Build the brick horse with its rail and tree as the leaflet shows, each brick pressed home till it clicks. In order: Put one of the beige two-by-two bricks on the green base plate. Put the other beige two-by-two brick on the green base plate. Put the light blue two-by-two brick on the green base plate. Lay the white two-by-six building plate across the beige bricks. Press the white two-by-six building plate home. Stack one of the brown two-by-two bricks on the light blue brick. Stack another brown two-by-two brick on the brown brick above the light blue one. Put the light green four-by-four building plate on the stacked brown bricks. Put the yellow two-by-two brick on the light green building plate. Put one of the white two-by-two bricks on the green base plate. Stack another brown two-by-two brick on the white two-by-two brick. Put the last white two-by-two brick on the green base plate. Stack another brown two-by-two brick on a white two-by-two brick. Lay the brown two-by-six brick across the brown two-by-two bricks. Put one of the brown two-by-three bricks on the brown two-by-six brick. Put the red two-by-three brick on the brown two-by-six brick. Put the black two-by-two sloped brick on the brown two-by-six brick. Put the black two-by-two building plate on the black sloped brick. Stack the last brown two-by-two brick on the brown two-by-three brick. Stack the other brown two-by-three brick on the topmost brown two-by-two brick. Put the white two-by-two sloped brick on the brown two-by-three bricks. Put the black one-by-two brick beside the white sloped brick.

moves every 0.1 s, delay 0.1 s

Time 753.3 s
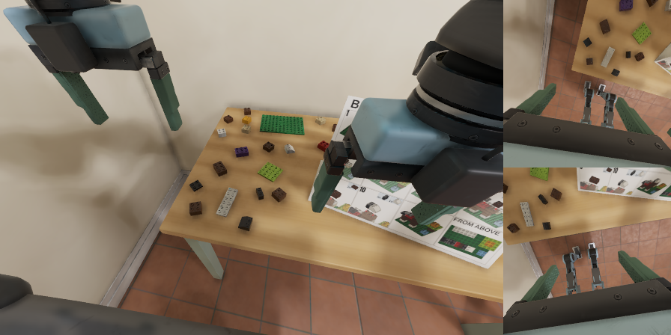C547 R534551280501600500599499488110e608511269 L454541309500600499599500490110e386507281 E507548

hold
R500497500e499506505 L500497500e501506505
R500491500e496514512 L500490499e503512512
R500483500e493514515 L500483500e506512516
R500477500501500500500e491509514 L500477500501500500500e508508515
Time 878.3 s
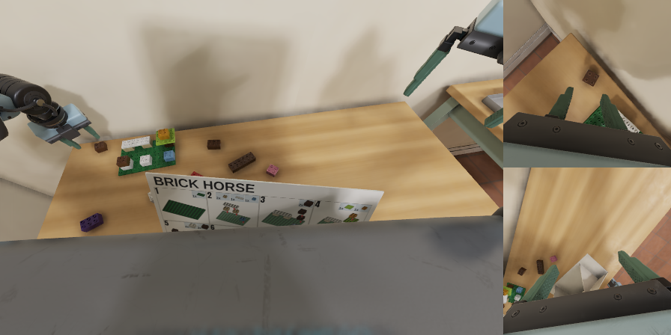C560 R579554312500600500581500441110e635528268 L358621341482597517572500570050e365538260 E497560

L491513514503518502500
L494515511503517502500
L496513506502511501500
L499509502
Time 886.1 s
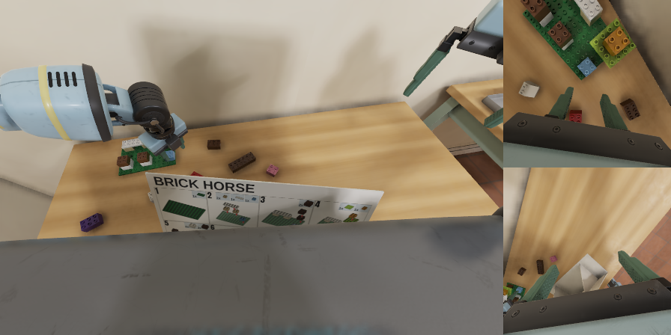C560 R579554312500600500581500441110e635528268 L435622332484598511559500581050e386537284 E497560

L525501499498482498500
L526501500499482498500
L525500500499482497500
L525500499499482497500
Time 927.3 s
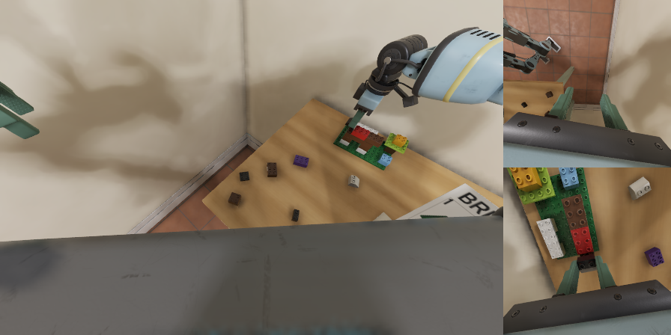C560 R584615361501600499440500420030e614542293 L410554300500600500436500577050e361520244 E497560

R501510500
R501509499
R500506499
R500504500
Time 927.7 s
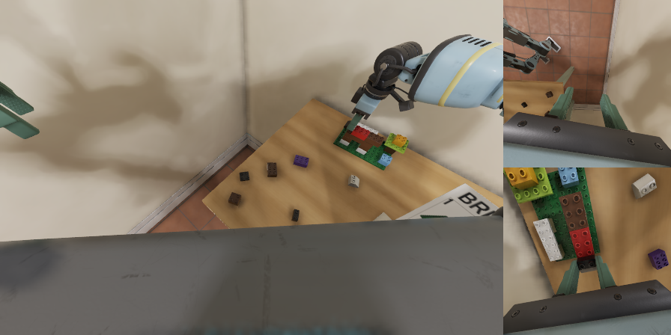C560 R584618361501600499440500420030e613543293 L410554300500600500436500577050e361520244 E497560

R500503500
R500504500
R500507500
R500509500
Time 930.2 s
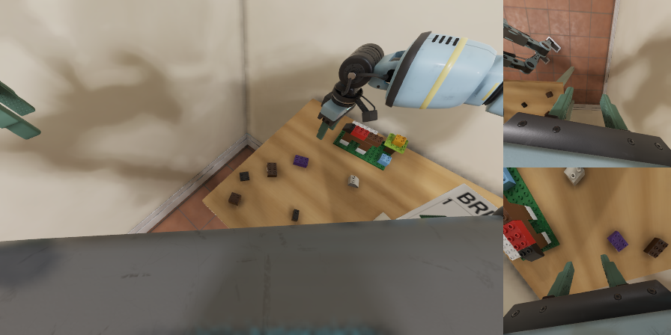C560 R555615349501600499425500434050e608540297 L410555300500600500436500577050e361520245 E497560

R451506480500513500500e476501514
R451506480500513501500e472500515
R451506480500513501500
R451506479499513500500
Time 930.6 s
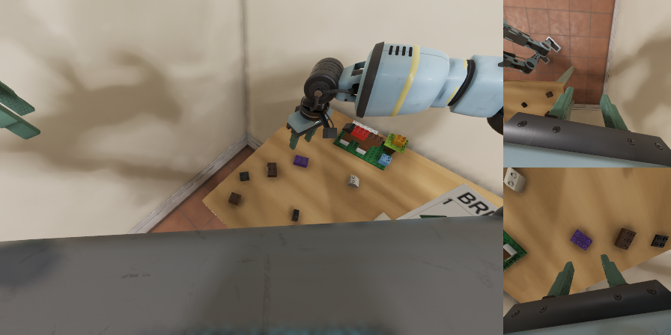C560 R534618339500600500414500450050e598541303 L410555300500600500436500577050e361520245 E497560

R451506480500513500500
R451506480500512500500
R451507479500512501500
R451508480500511501500
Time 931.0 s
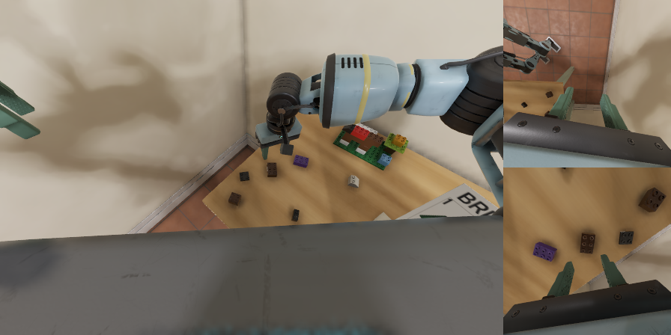C560 R513620330501600500406501467050e583543308 L410554300500600500436500577050e361520245 E497560

R455511481500510500500e459508506
R463517484500508500500e464510503
R475518490500506500500e477511500
R489514496e488509500
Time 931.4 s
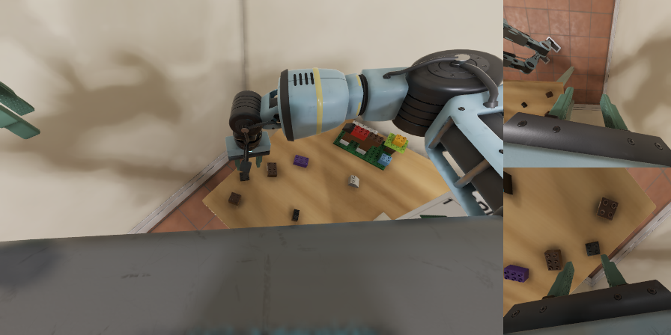C560 R494625322501600500402501481050e566547310 L410554300500600500436500577050e361520245 E497560

R498508499
hold
hold
hold
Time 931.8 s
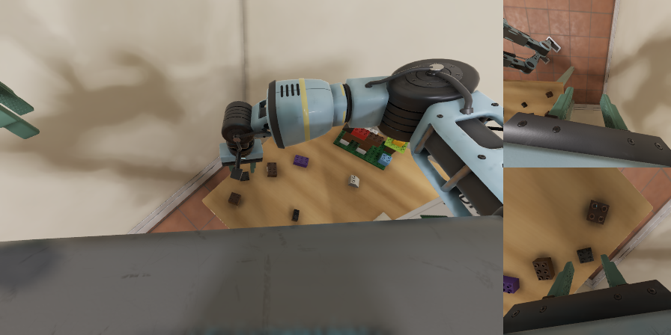C560 R491629321501600500401501484050e563550310 L410554300500600500436500577050e361520244 E497560

hold
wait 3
R502512501
R504523502
R503525501
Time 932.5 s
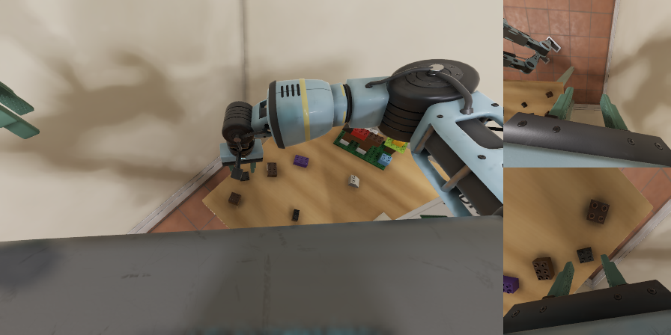C560 R491631321500600500401500484050e563551310 L410554300500600500436500577050e361520245 E497560

R500518501500500501500
R500510500
R500503500
hold
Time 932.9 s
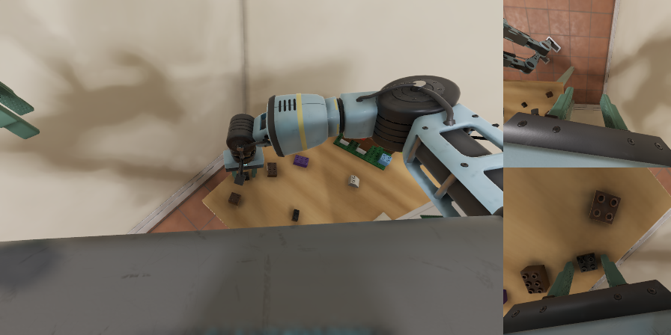C560 R492639321500600500401500484050e563556309 L410554300500600500436500577050e361520245 E497560

hold
R500500500500500500460
R500500500500500500460
R500500500500500500460
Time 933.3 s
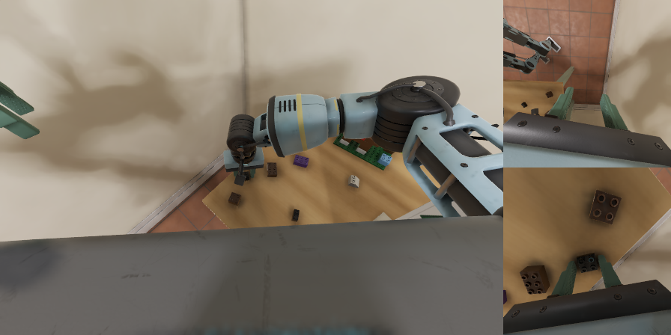C560 R492639321500600500401500484034e563556309 L410554300500600500436500577050e361520245 E497560

hold
R502492501
R507478502500499500500
R518470507500497500500
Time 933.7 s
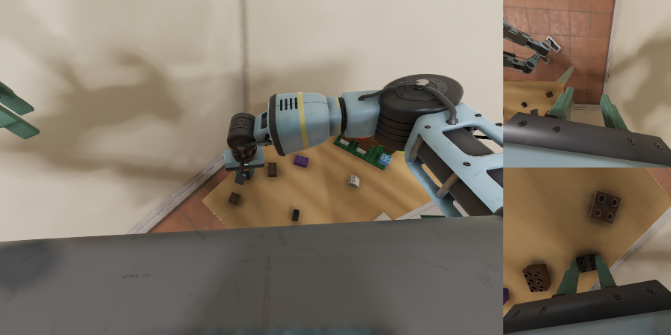C560 R493637322500600500401500483031e563555309 L410554300500600500436500577050e361520244 E497560

R534472512500494500500
R546479516500491500500
R551485517500490499500e544484492
R552488518500489499500e541485490
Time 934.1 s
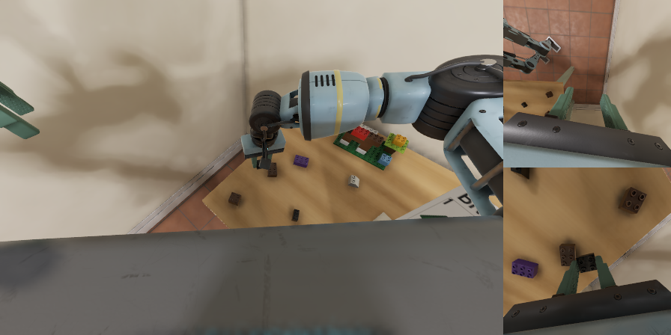C560 R508626327500600500404500473031e577548309 L410554300500600500436500577050e361520245 E497560

R551489519500488500500e539488488
R551490518500488500500
R552489518500488500500
R552489518500487499500
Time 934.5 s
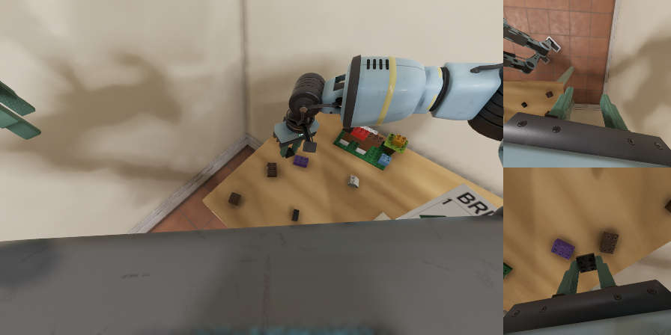C560 R530621335500600500410500457031e594543304 L410555300500600500436500577050e361520245 E497560

R552489518501487499500
R551489519501487500500
R551489519500487500500
R551489518500488499500e520492485
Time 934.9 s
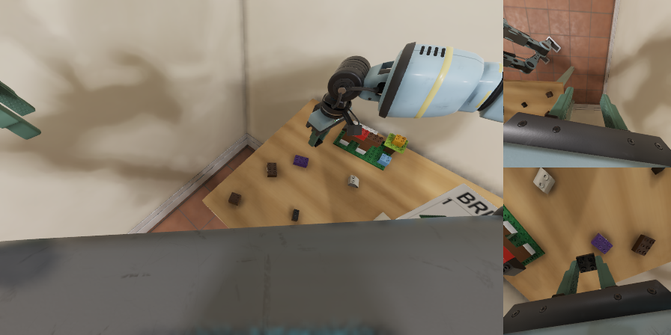C560 R552616344500600500420500441031e608541297 L410555300500600500436500577050e361520245 E497560

R552490518500488499500
R552490518500488500500
R552491518500489500500
R548495517501490500500
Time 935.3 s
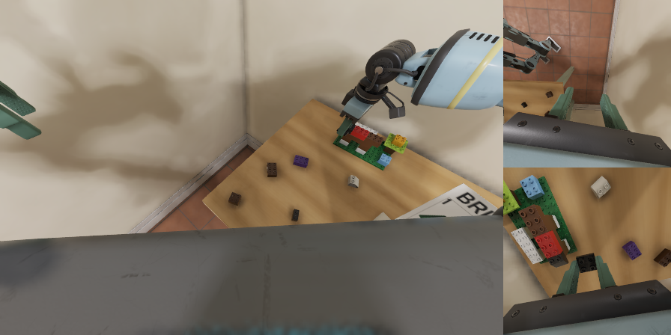C560 R575612352500600500431499427031e616539291 L410555300500600500436500577050e361520245 E497560

R541504515501491499500
R529510510500494499500
R513509505
R503506501
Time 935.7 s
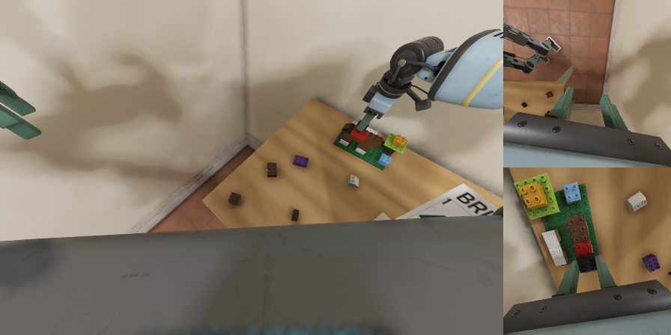C560 R590614357500600500439500421031e619540289 L410555300500600500436500577050e360520245 E497560

R499503500
hold
hold
hold
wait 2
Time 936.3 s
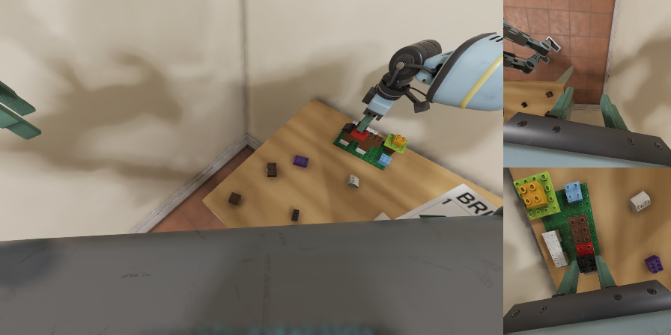C560 R590615357500600500439500421031e619541289 L410555300500600500436500577050e361520245 E497560

hold
R500503500
R499506500
R499506500
R500504500
R500504500
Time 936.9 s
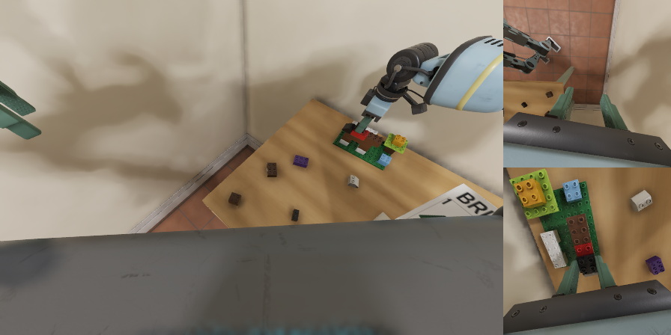C560 R590617357500600500439500420031e619542289 L410555300500600500436500577050e361520245 E497560

R500504500
R500507500
R500511500
R500511500
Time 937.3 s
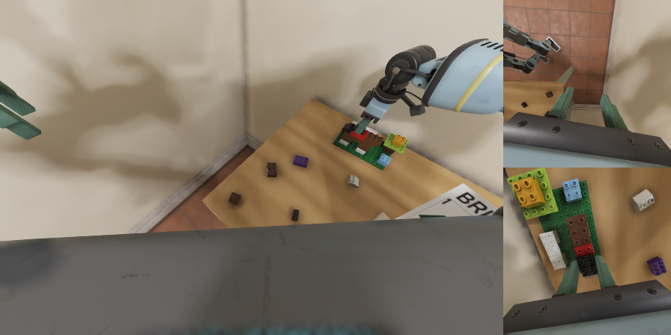C560 R590618357500600500439500420031e619543289 L410555300500600500436500577050e361520245 E497560

R500508500
R500505500
R500502500
hold
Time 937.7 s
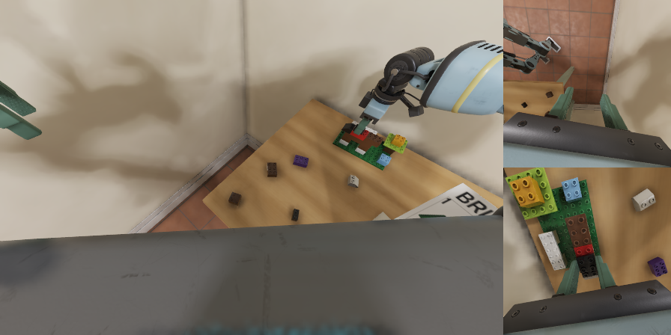C560 R590619358500600500439500421031e618543290 L410555300500600500436500577050e361520245 E497560

hold
hold
R500501500500500500520
hold
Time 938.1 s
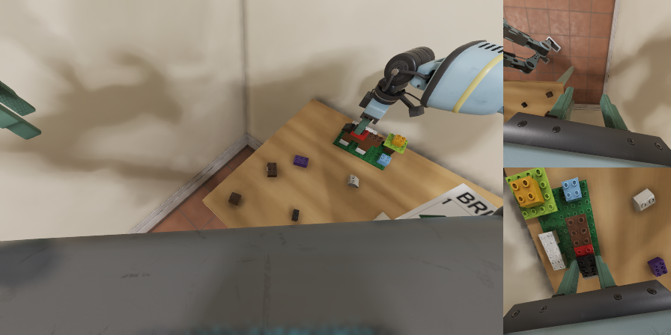C560 R590619357500600500439500421031e618543289 L410555300500600500436500577050e361520245 E497560

hold
hold
R499498500
R495486497e501490500
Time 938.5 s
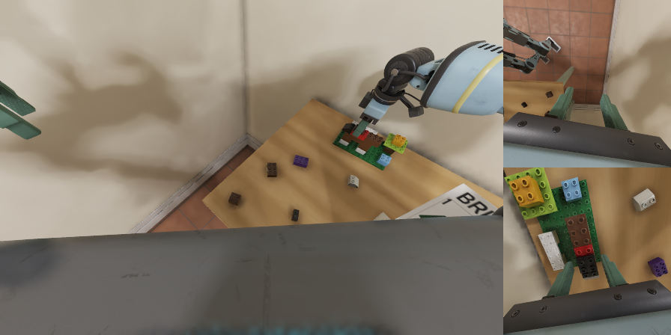C560 R590619357500600500439500421051e618543289 L410555300500600500436500577050e361520245 E497560

R487475493500499500500
R472479485500498500500
R457490478500497500500
R451500475500496500500
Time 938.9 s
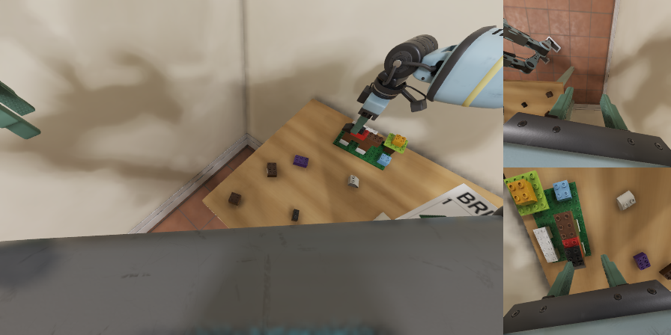C560 R581611353500600500441500419051e619539289 L410555300500600500436500577050e361520245 E497560

R449504474499496500500
R449507474499496500500e488500511
R449507474500495501500e485499513
R450507474500495501500e481500515
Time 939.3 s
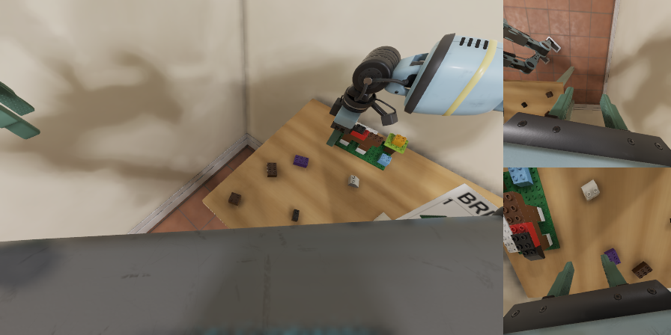C560 R559613341501600500446500416051e616538291 L410554300500600500436500577050e361520244 E497560

R450506474500495500500
R450507474499495500500
R450507474500495500500
R450507474500495501500
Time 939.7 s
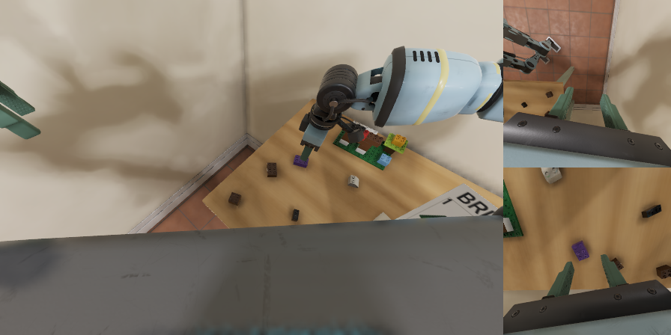C560 R538616330501600500452500412051e606539298 L410555300500600500436500577050e361520245 E497560

R450506474500495501500e464503518
R450506473499496500500
R450506474500496500500
R450507474500495501500
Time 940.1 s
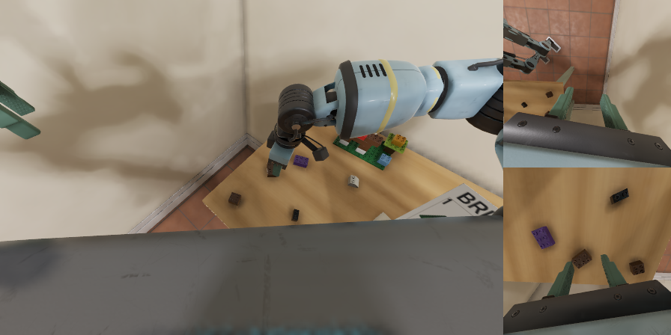C560 R517618318501600500458500409051e591541306 L410555300500600500436500577050e361520245 E497560

R450507475500495501500
R450508474500496500500e451507509
R451509475500496500500e450507506
R458514478500497500500
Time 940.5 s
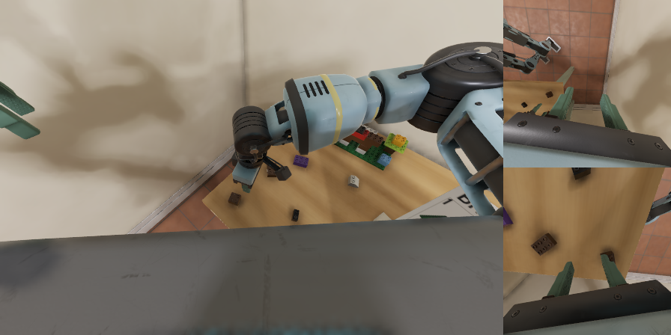C560 R495621307500600500465500406051e571544310 L410554300500600500436500577050e361520244 E497560

R468518483500498501500
R483517491500498501500
R495511498
R499505500
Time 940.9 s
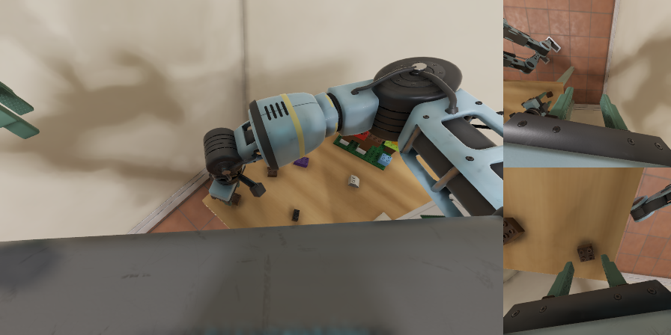C560 R484628301500600500468500405051e557549310 L410554300500600500436500577050e361520245 E497560

hold
hold
hold
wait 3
R501510501
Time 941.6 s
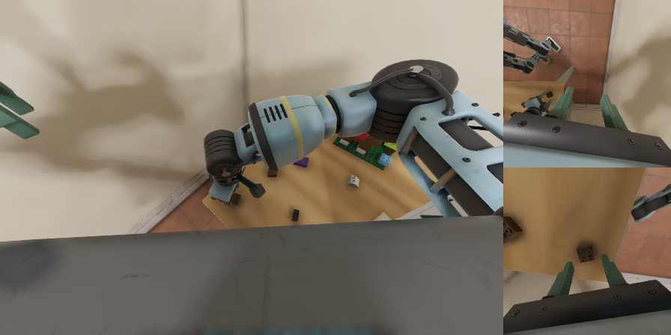C560 R484629301500600500468500405051e556550310 L410554300500600500436500577050e361520245 E497560

R501519501
R501521500
R500515500
R500508500500501500500
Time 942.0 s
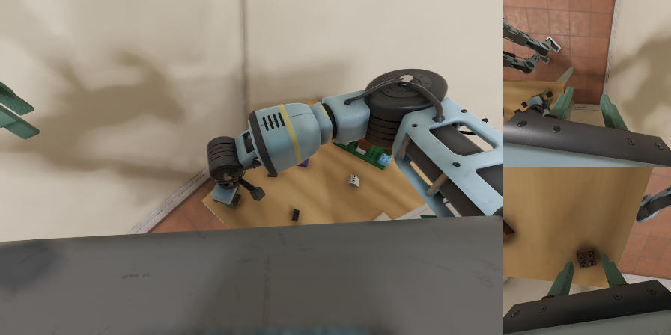C560 R484635301500600500468500405051e556554309 L410554300500600500436500577050e361520244 E497560

hold
hold
R500500500500500500460
R500500500500500500460
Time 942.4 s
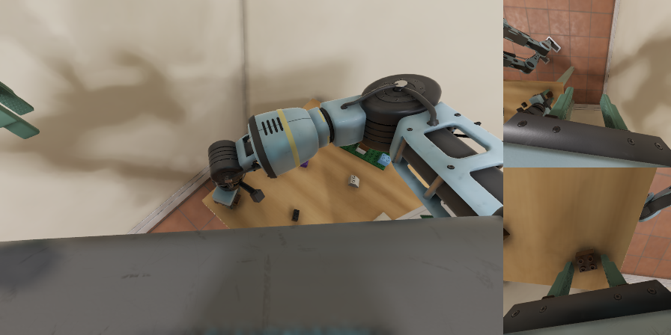C560 R484637301500600500467500406051e556555309 L410554300500600500436500577050e361520245 E497560

R500500500500500500460
R500500500500500500464
hold
hold
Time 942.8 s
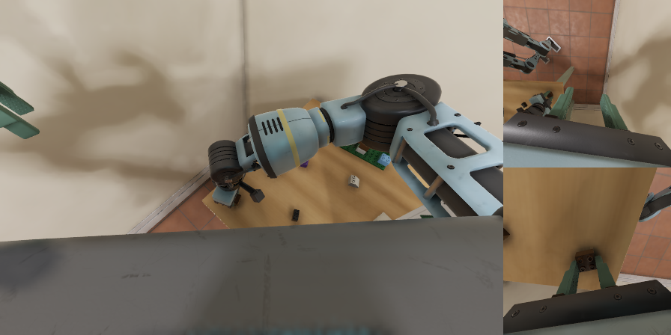C560 R484637301500600500467500406030e556555309 L410554300500600500436500577050e361520245 E497560

R501498500
R505486502
R511473505
R525471510500501500500
R540477515500502499500e540479500
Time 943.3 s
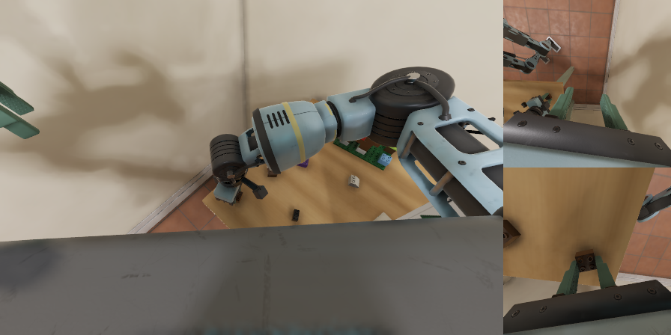C560 R486631302500600500467500406030e559551310 L410554300500600500436500577050e361520244 E497560

R548484519500503500500e547481497
R550488520499504500500
R551492519499504499500
R551491519500504499500
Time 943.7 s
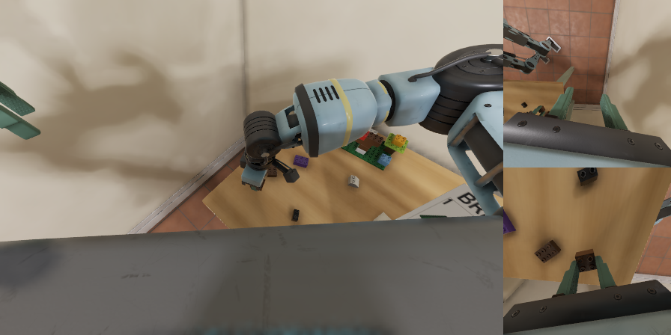C560 R505623309500600500463500407030e578544309 L410555300500600500436500577050e361520245 E497560

R551492519500504500500
R550491520500504500500e544490481
R550491520500504499500e539490480
R550491520500504499500e538492478
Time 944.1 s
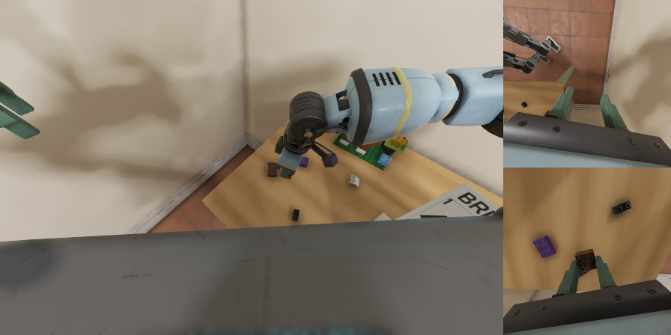C560 R527620318499600500458499409030e599541302 L410554300500600500436500577050e360520245 E497560

R551492520500505500500e535494477
R551491520501505500500e532494476
R551491520501504499500
R551491520500504499500
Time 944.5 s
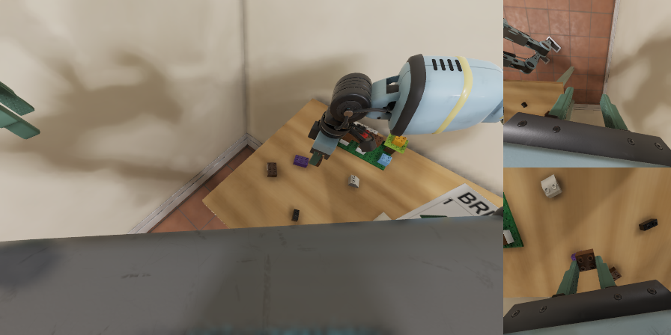C560 R549616327499600500451500413030e614538293 L410554300500600500436500577050e361520245 E497560

R550492520500505500500
R551491520500505500500
R551491520500504499500
R550491519500503499500e511496487
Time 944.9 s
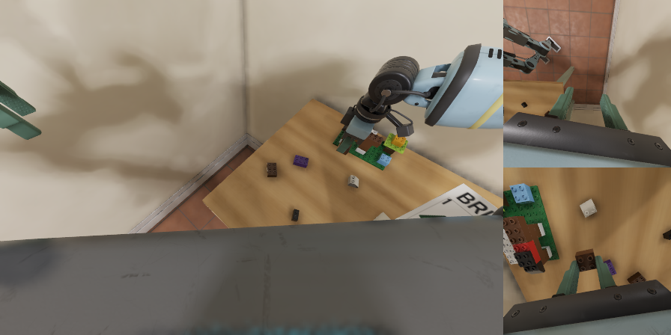C560 R571612336500600500446500416030e624538284 L410555300500600500436500577050e361520245 E497560

R550492519500503500500e510496487
R549494519501504500500e507498491
R544501518
R535509514500502499500
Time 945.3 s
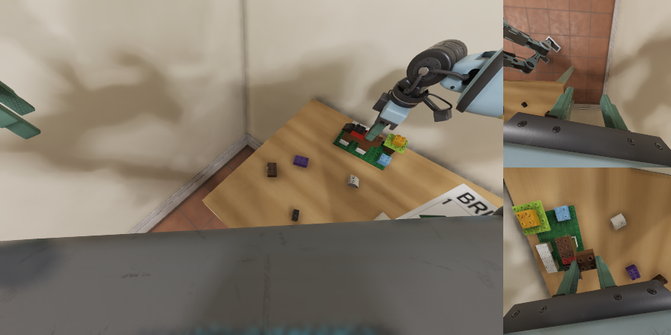C560 R592609344499600500441500419030e628536279 L410555300500600500436500577050e361520245 E497560

R520510508
R506509503500501500500
R500505500
hold
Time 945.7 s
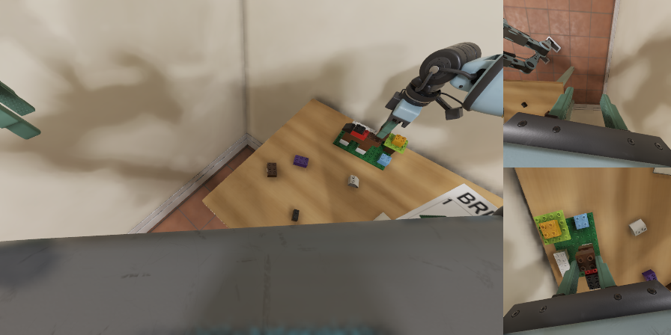C560 R602612348500600500440500420030e628538279 L410555300500600500436500577050e361520245 E497560

hold
hold
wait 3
R499502500499500499500
R499504500498500498500
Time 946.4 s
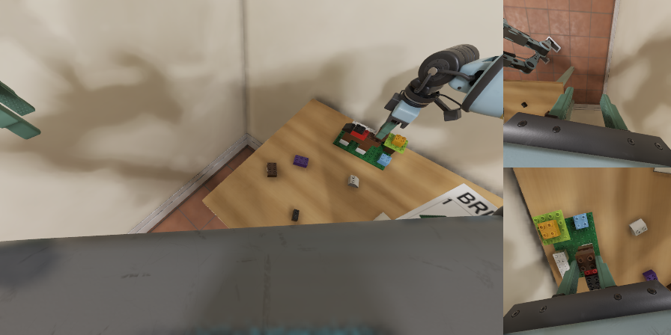C560 R602613348500600500439500420030e628538279 L410555300500600500436500577050e361520245 E497560

R499505500
R500504500
R500504500
R500504500
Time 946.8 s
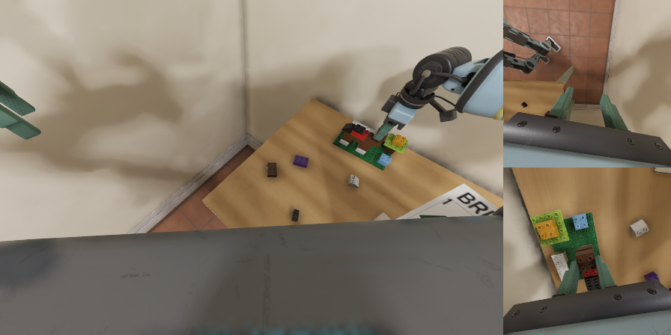C560 R601615348502600498439499420030e627539280 L410555300500600500436500577050e361520245 E497560

R500507500
R500511500
R500511500
hold
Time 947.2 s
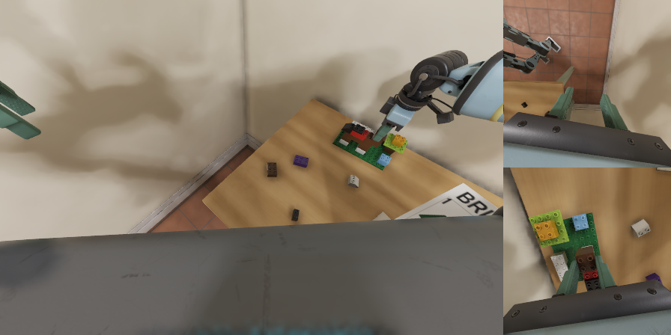C560 R601616349502600498439500420030e627540281 L410555300500600500436500577050e361520245 E497560

R500505500
R500503500
R500502500
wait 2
R500502501500500500520
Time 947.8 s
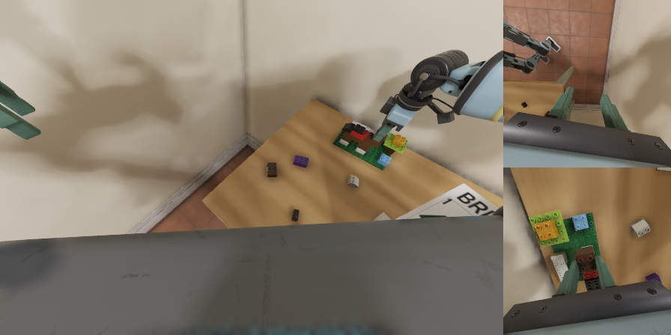C560 R601616348502600498439500420030e627540280 L410555300500600500436500577050e361520245 E497560

hold
hold
hold
hold
